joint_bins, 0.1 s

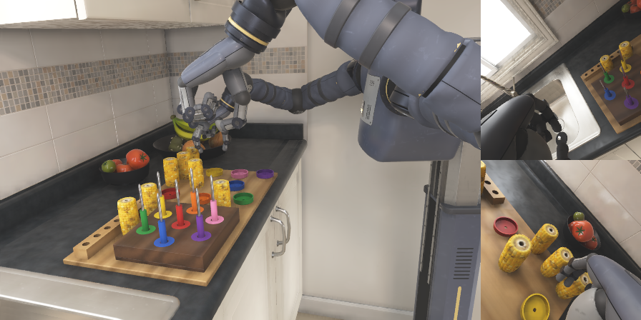R joints 56 47 -51 113 -133 84 -134, 557 -199 104, 0 0 -100, 99 11 0, 62, tips 15 8 124, 24 85 125, 6 85 125, -10 40 66, -21 39 60. L joints 115 89 -81 108 95 -86 10, 440 441 307, 0 0 -100, -98 18 0, 6, tips 17 -32 106, 18 -63 108, 7 -43 74, -10 -40 66, -22 -39 60. Torso joints 731. Base. Camera 353 971 437, 9 -95 -31, -100 -8 -6

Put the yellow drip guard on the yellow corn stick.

123 128 124 127 120 122 129 164 128 128 128 128 128 128 128 128 128 128 128 128 128 128 128 128 128 128 128 128 128 128 17 128 128 128 128 128 128 128 128 128 128 128 128 128 128 128 128 128 128 128
